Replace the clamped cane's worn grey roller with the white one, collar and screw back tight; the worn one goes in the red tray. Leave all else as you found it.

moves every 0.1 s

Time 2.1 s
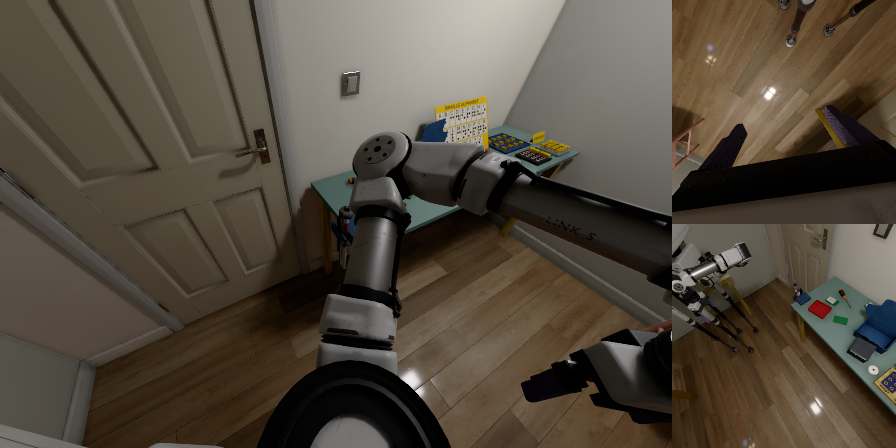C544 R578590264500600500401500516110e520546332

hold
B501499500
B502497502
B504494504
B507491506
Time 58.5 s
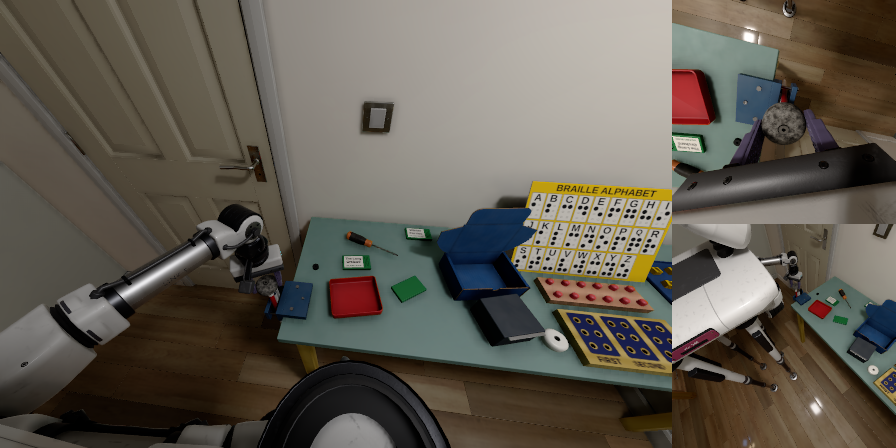C544 R453633329500600500406501466055e414566249

R500491500500500500492
R500484500
R499477500
R504475500499502500500
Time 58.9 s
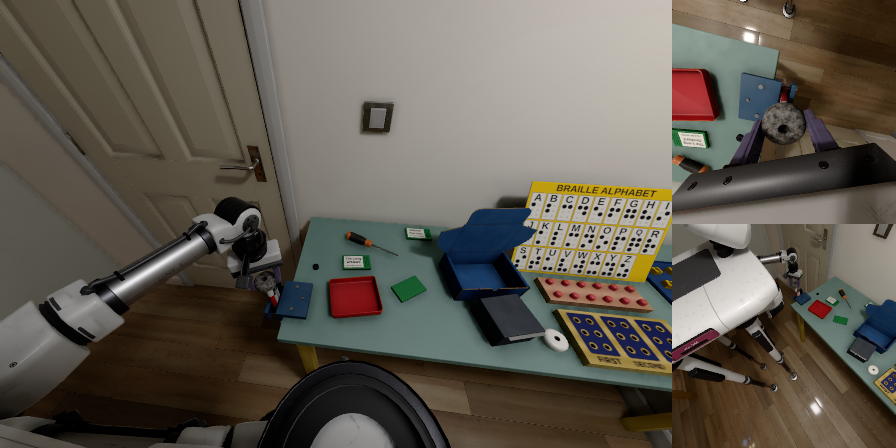C544 R453627329500600501406501466055e414563248

R513475501499505500500
R527482503500508500500e503487516
R540491505500509500500e504489527
R550498505500511500500e505493536
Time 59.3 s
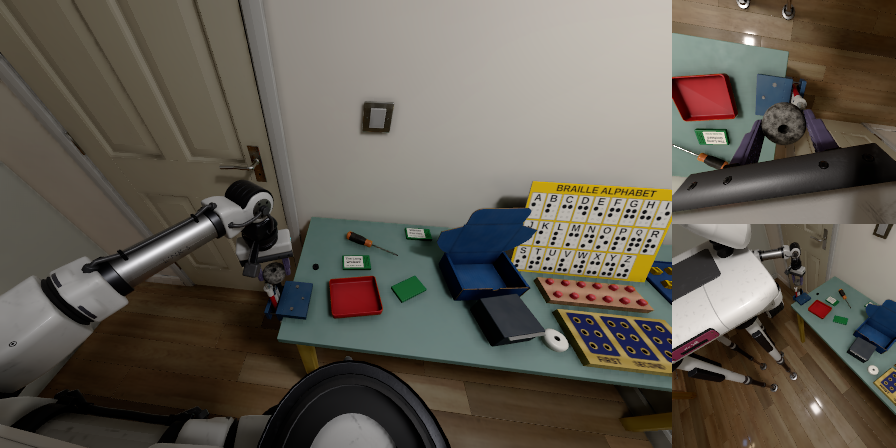C544 R463620330500600500403500475055e415559255

R555500505500511500500e507496543
R557500505500512500500e509496546
R556499505500512500500e513496549
R556501505500511499500e517496550
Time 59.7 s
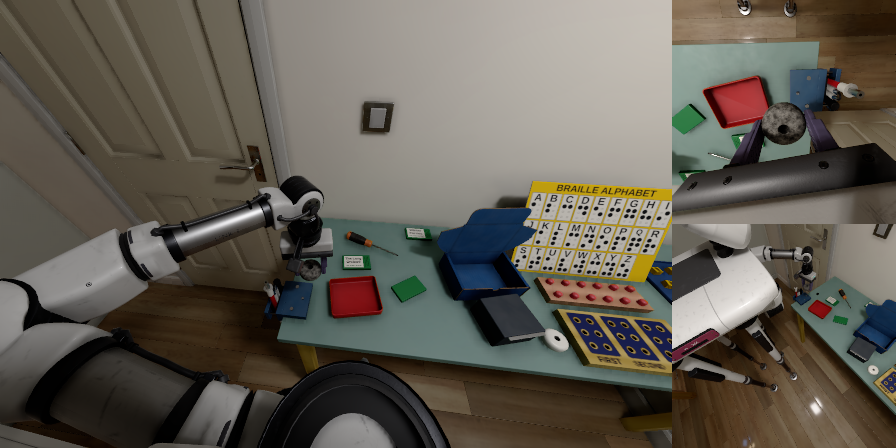C544 R485620332499600500400499492055e419557274

R556503505500511499500e521497551
R552512504500512500500e522503550
R546524504500512500500e523510547
R535537503500511499500e519517538
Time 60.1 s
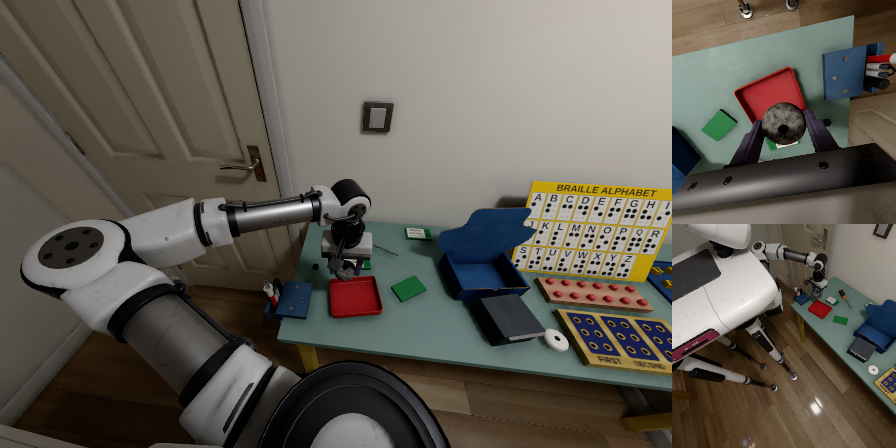C544 R506625335499600499400499508055e428557294

R521546502501511499500e513522526
R509546500501510500500
R503540499500509500500
R501530499500507500500
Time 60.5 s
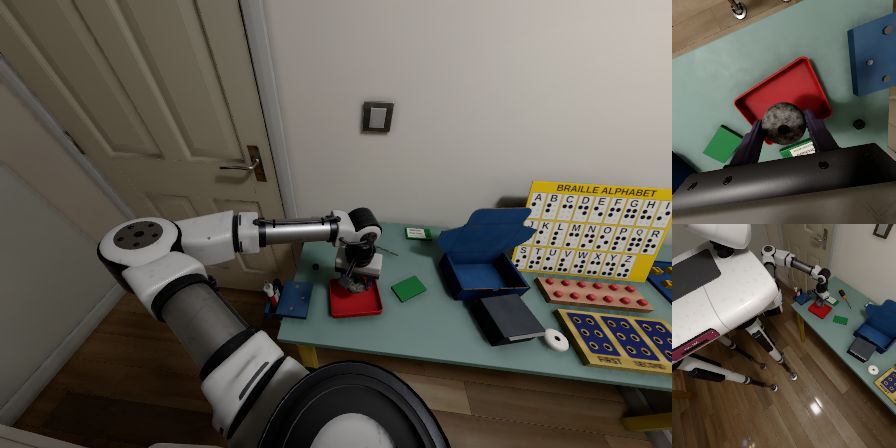C544 R512643335500600500403500522055e432566303

R499520499500504500500
R499510500
hold
hold
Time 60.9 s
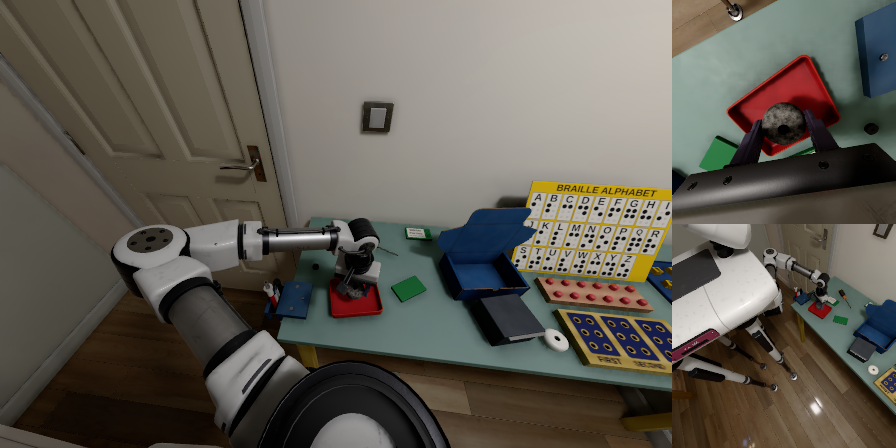C544 R512648335500600500403500526055e432570303

hold
R500500500
hold
R500504500
R500509500
R500516500
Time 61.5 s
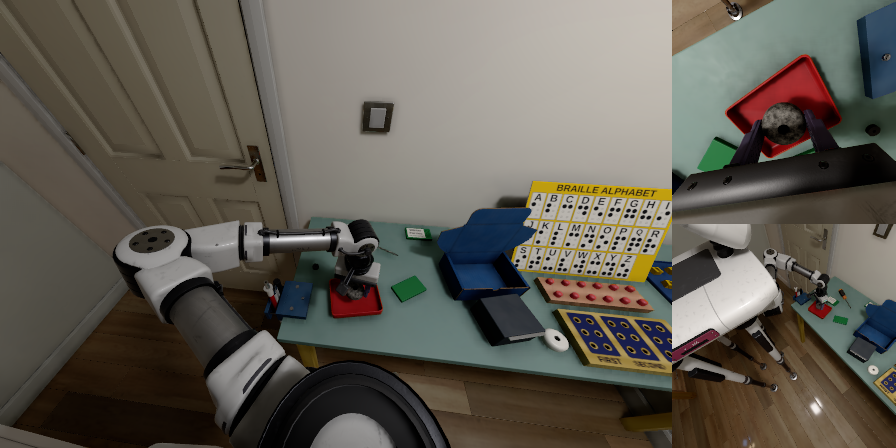C544 R512650335500600500403500526055e432571304

R501521500e502509504
R501521500
R500517499
R499512499
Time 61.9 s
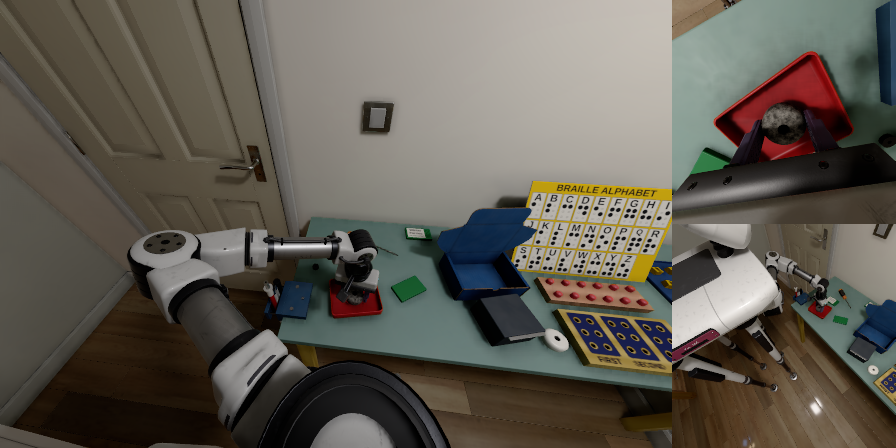C544 R512658335500600500403500526055e433575305

R500507500
hold
R500502500
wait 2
R500502500500501500517
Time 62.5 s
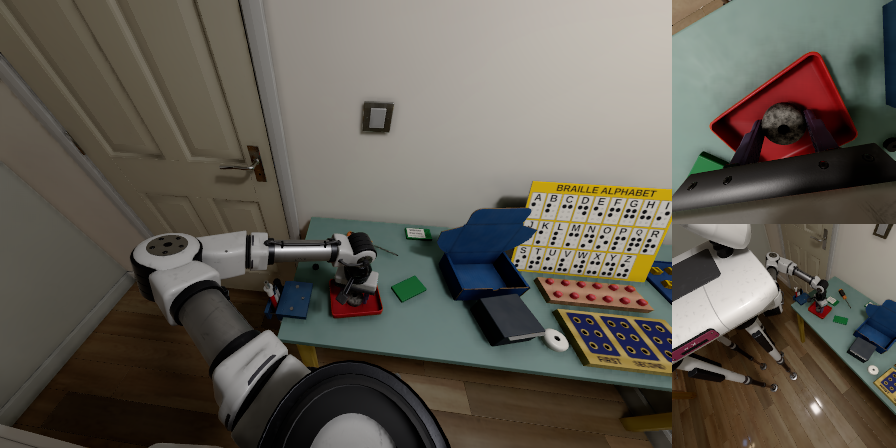C544 R512660335500600500403500526055e433576305

hold
hold
hold
hold
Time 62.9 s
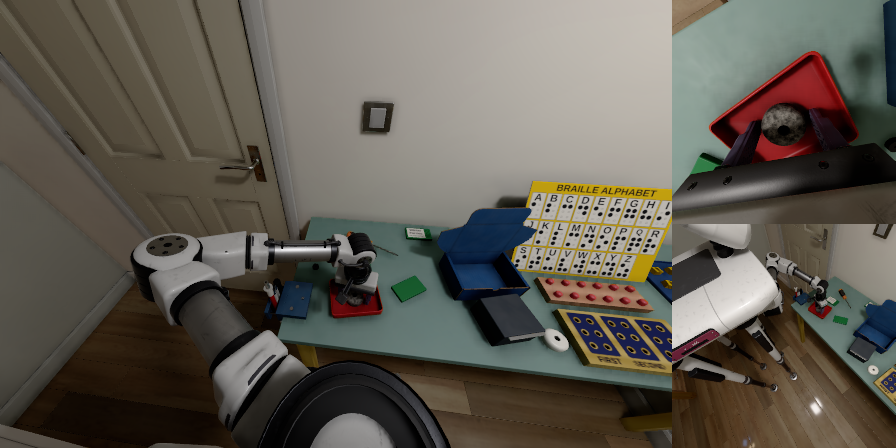C544 R512660335500600500404500527072e433576305

hold
hold
hold
R500496500
R500491500
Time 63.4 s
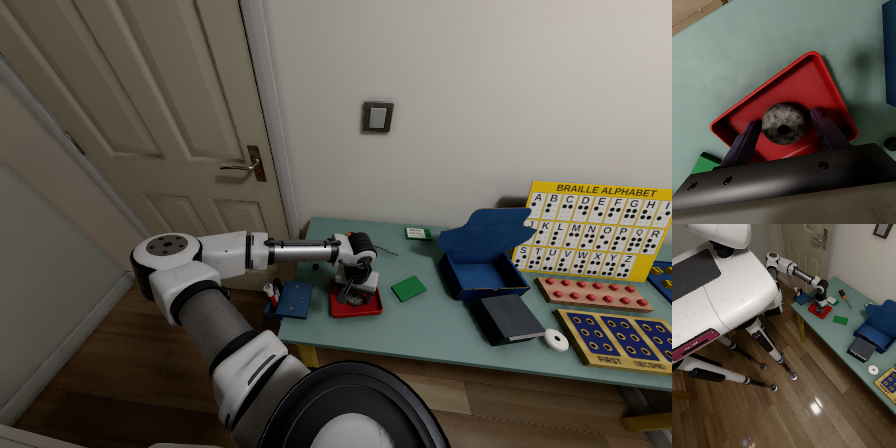C544 R512659335500600500404500527072e433576305

R500480500
R500466501500502500500e497479495
R504454499500506500500e501472497
R513446497500511500500e506470502
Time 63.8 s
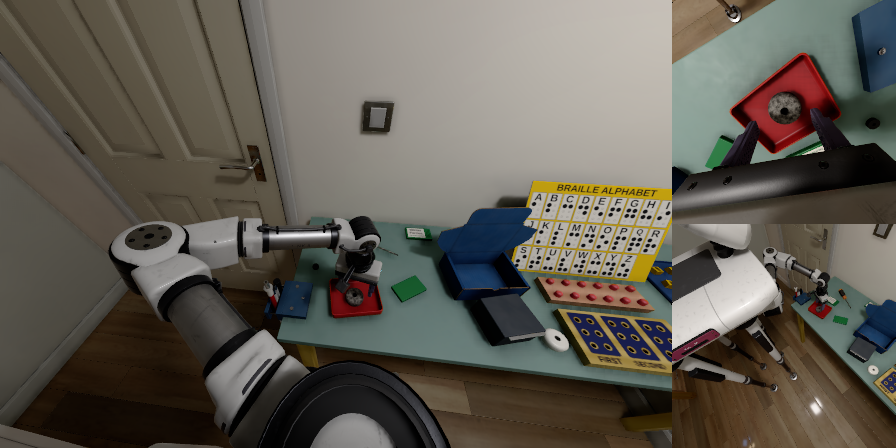C544 R513644335500600500405500532072e432568304

R528452493500514500500e516476514
R544466489500515500500e530484529
R556482486500515500500e542492540
R561493485500515500500e549497543
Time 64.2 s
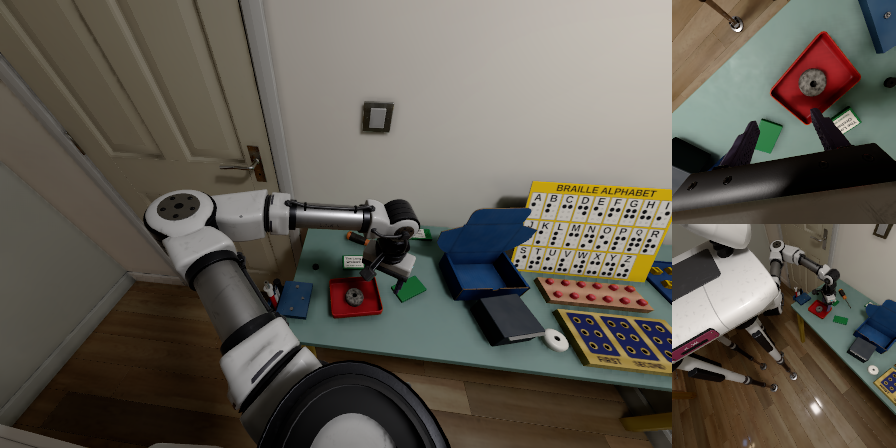C544 R532632331500600500414500551072e443561314

R563499483499515500500e555499542
R564500483499515500500
R564500484500515500500
R563501483500515500500e565503528
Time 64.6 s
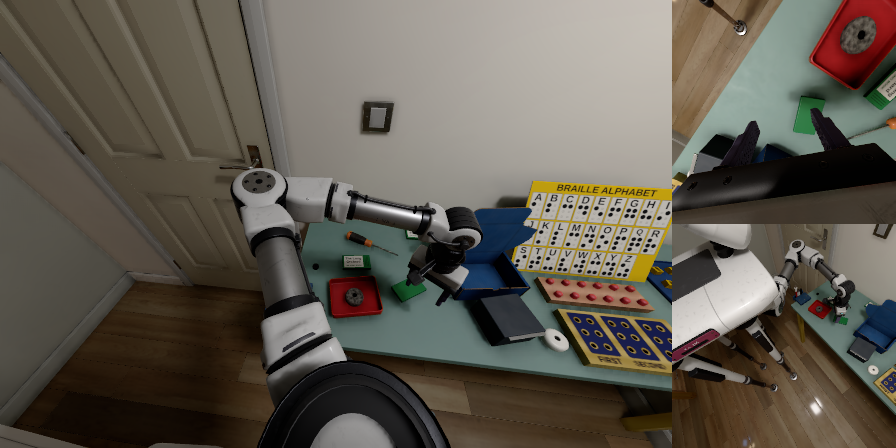C544 R558631324499600500427500568072e467561330

R562501483500515499500e565504522
R563501483500515499500e567503516
R563501484500515500500e568504511
R563501484500515500500e566505506
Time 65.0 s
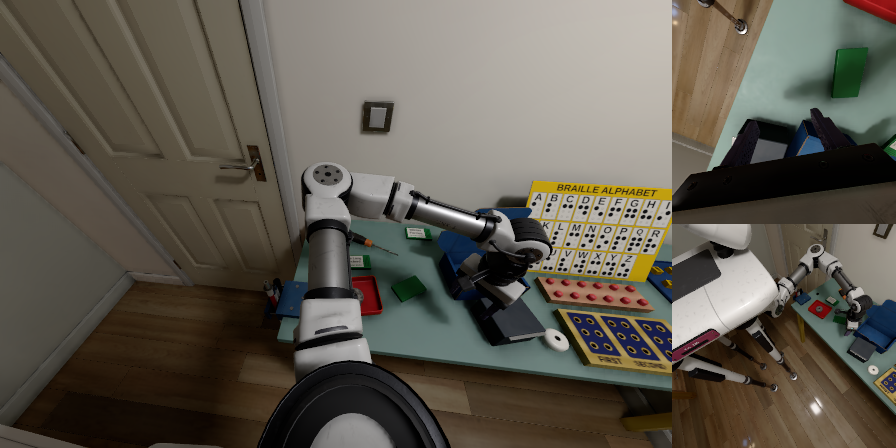C544 R584632318499600500443500582072e495562337

R563500483500515499500e564506501
R563500483500515499500e564507496
R563501484500515500500e563507491
R562501484500515500500e563508486
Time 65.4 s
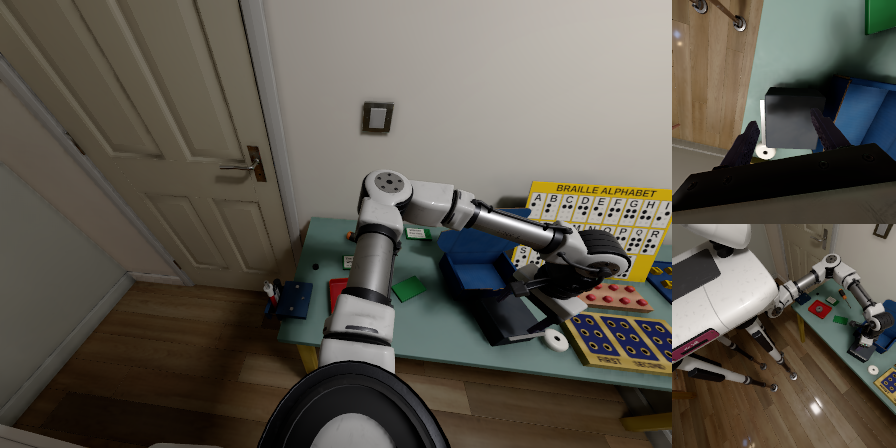C544 R611632312499600499462500593072e522565336

R562502484501515500500e562507481
R562503484501515499500e560508477
R557512486500513499500e552511476
R547525489500510499500
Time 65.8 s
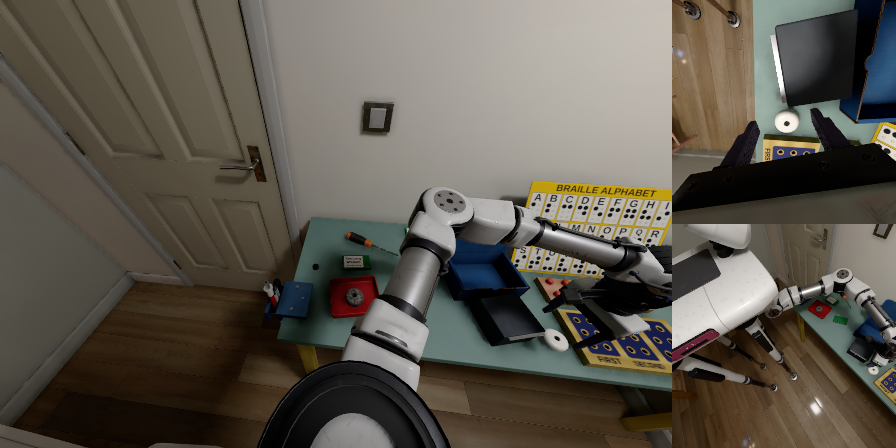C544 R633633306499600500479500598072e547569327

R532534493500506499500
R516537496
R506531500
R501521501501500500500
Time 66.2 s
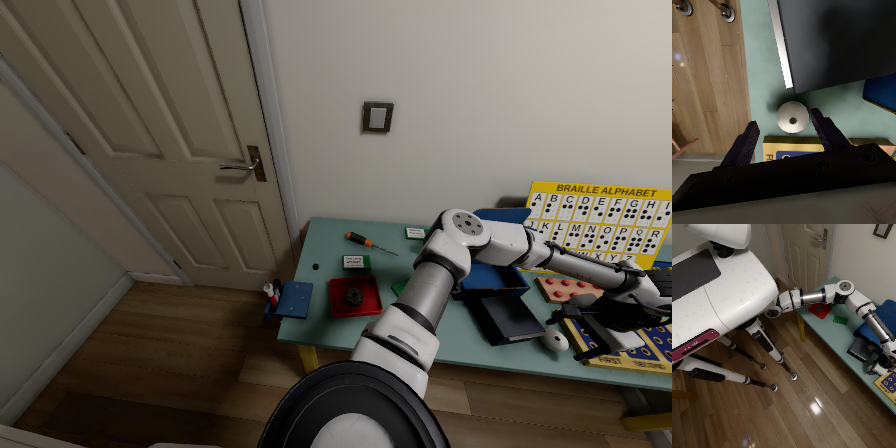C544 R642648304500600499484500599072e556578322

R500511501
hold
hold
R500500500
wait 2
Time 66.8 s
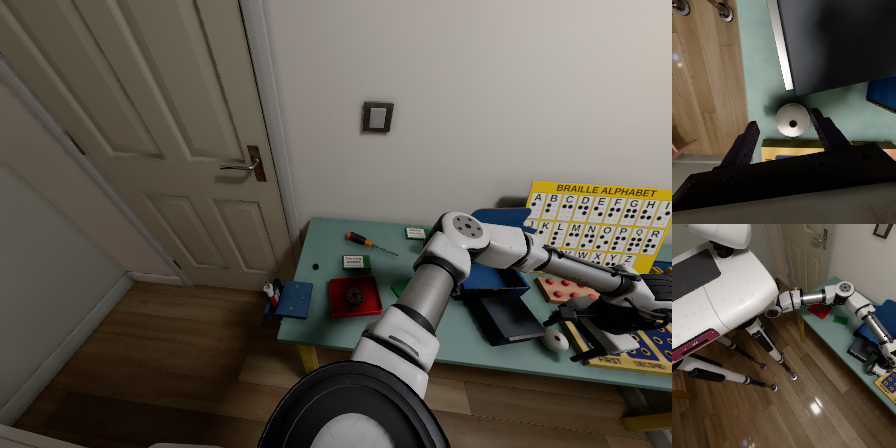C544 R642650304500600500485500599072e556579322

R503501503e502497500
R507503506
R510509508
R511516507
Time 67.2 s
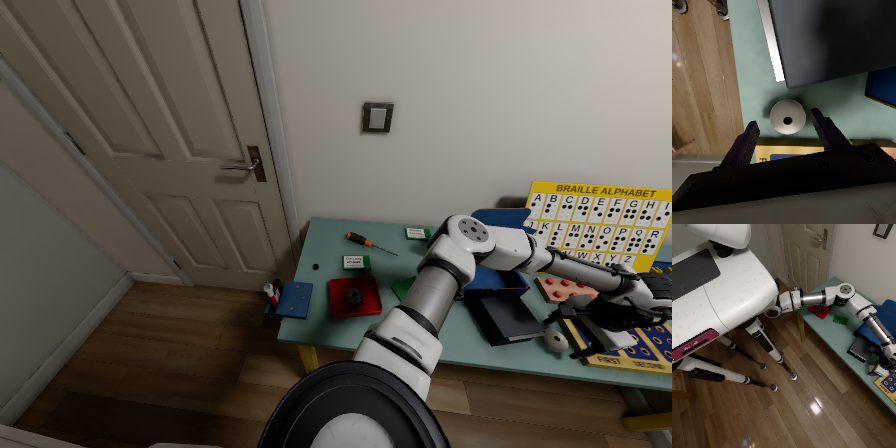C544 R645652307500600500485500599072e558580321

R507520505
R503520502
R500517500
R500511500
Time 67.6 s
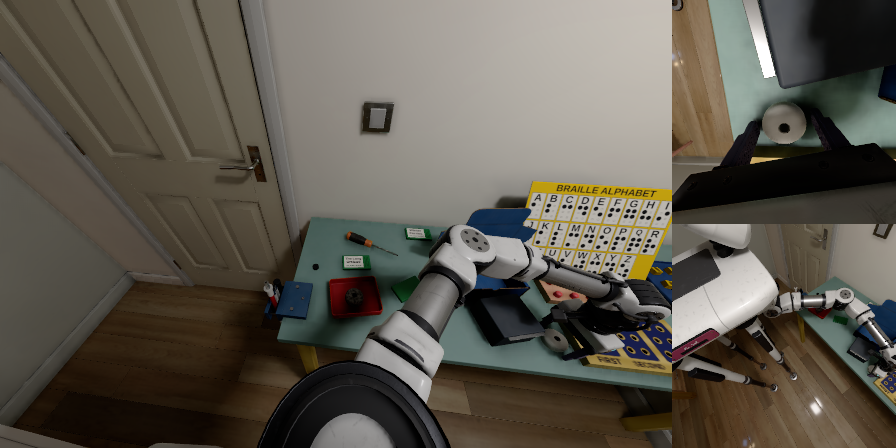C544 R646660308500600500485500599072e560585319

R500505500
hold
hold
R500500500500500500476
hold
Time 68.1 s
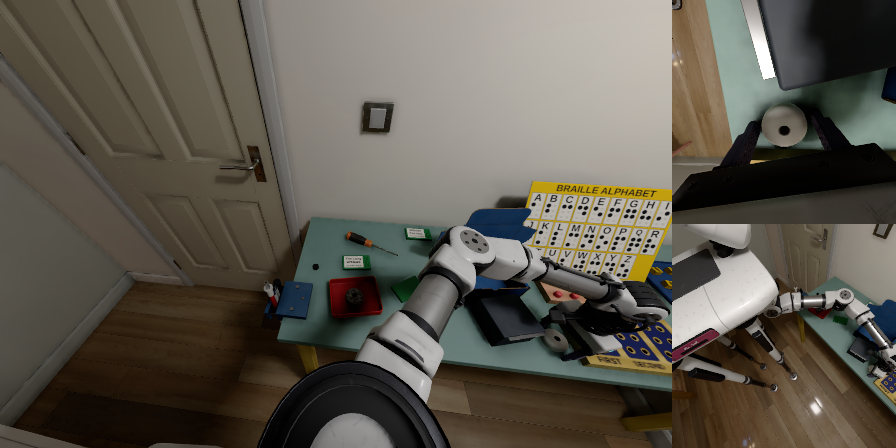C544 R646660308500600500485500599072e560586319

hold
hold
hold
hold
R500499501500500500493
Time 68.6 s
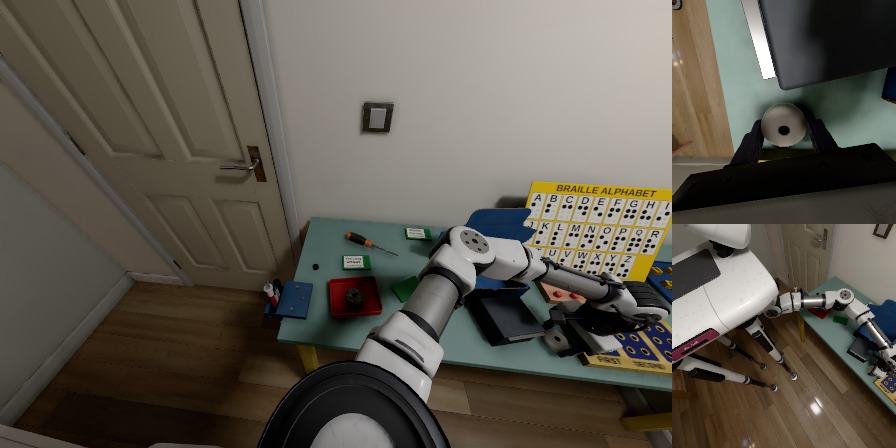C544 R646660308500600500485500599054e560586319

R500494501500500500504
R500486500e498491502
R500473500e497484503
R500461501500499500500e498478503
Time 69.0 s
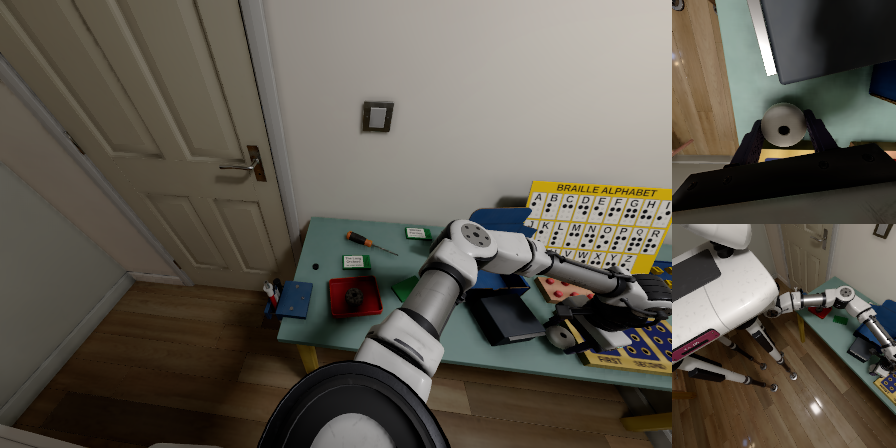C544 R646653308500600500484500599054e559582319

R501451501500496500500
R499447500500493500500e497473502
R492446501500492500500e492471505
R483449503500492500500e482471510
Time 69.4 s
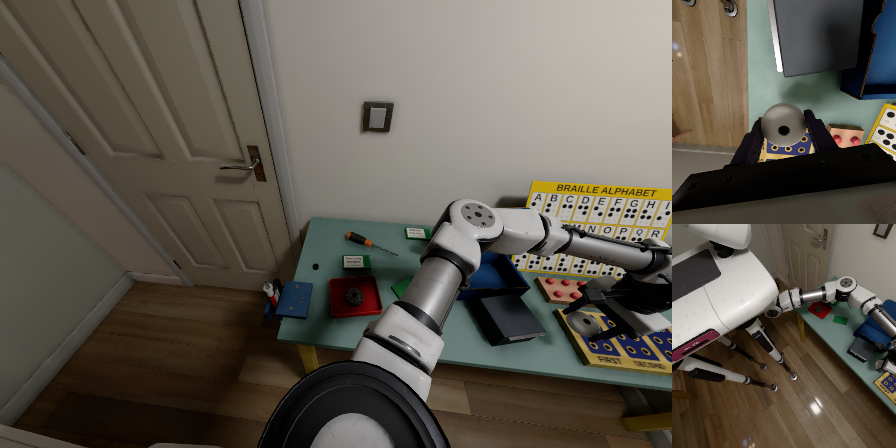C544 R644631308500600500475500597054e557571321

R469459505500492500500e470476517
R457471506499492500500e461479521
R449485507499493500500
R446493507499493500500
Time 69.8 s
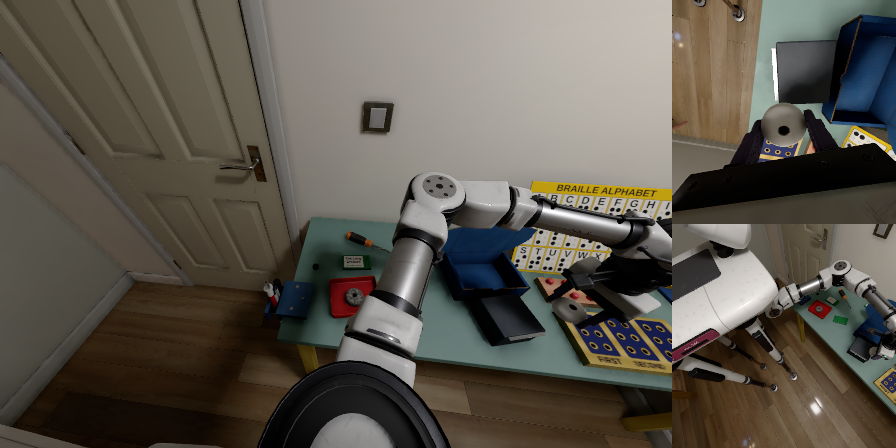C544 R626621310501600500465500594054e542562329

R444498507500492501500e449494519
R444499507500492501500e449493515
R444500507499492500500e446493512
R444500508499492500500
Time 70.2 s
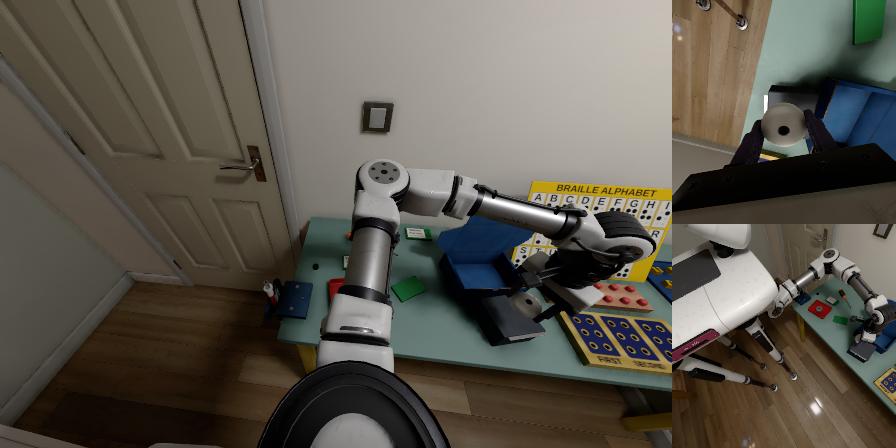C544 R603621313501600500455500589054e520560336

R444500508499492500500
R444500507500493500500e444498502
R444500507500493500500e442497498
R445499507500492501500e443495494
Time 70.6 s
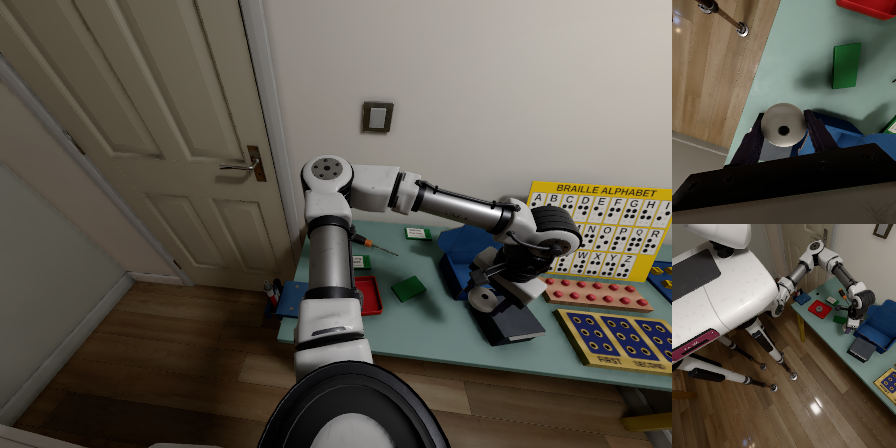C544 R580621315501600501446500584054e496559337

R445499507499492501500e443497490
R444500507499492500500e439501486
R444500508500492500500e438503482
R444500508500492500500e440501476
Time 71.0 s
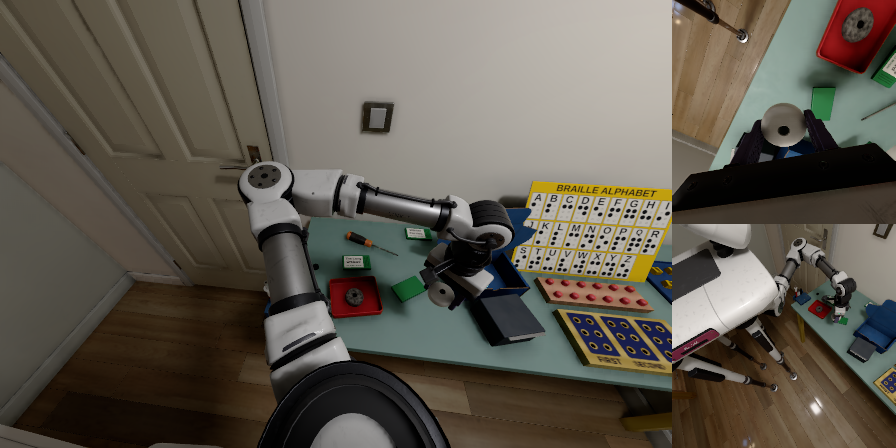C544 R557621318501600500436500577054e471559331

R445500508500493501500
R445499507500493501500
R444499507500492500500
R444500507500492500500e445505456
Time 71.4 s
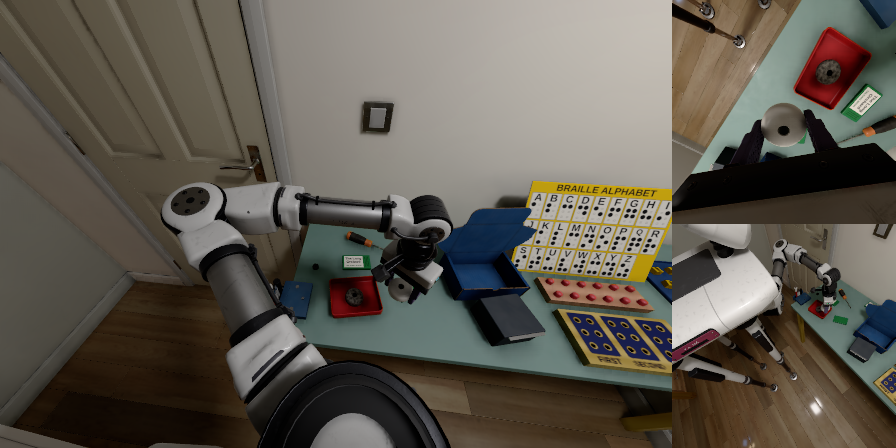C544 R534621320501600500428500570054e447560317

R444500508500492500500e451504452
R445500508500492501500e455504450
R444500507500492501500e460509448
R444500507500493500500e464510445
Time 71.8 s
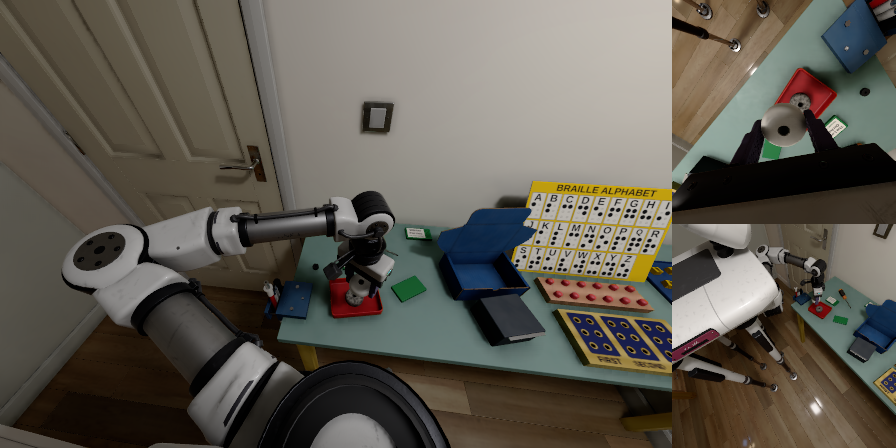C544 R511621322500600500421500561054e428563297

R444500507500493500500e471507445
R444500508500492501500
R445500507500492501500
R445500507500492500500
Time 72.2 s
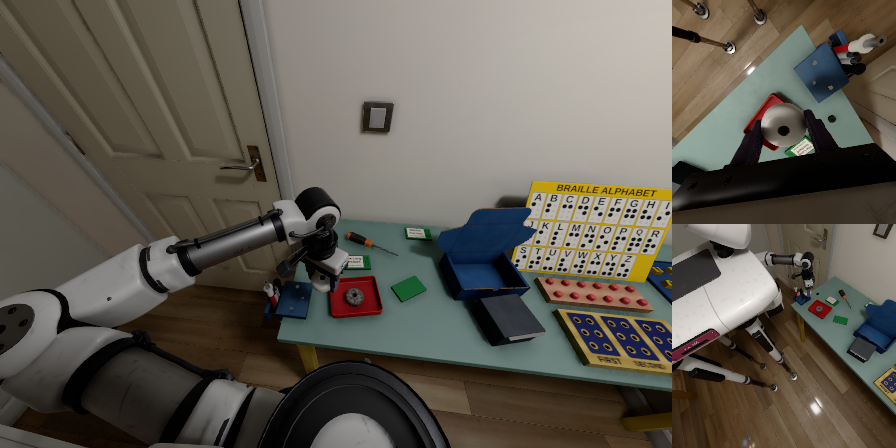C544 R488621325500600500415500552054e417567274

R444500507500492500500e489505454
R444500507500492500500
R446500507500493501500
R449501507500493501500
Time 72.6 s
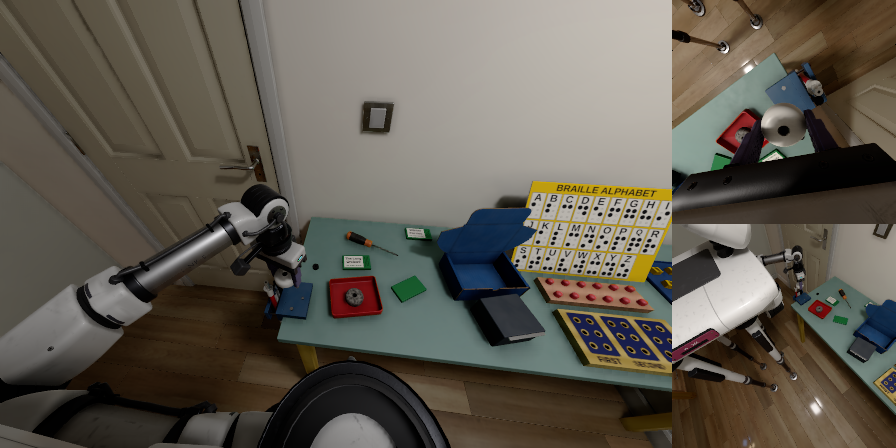C544 R465621327500600500410500543054e414570257

R456504506500494501500e499503480
R466507504500495500500e500501485
R480509502500497500500e500504492
R491508501500498501500e500504498
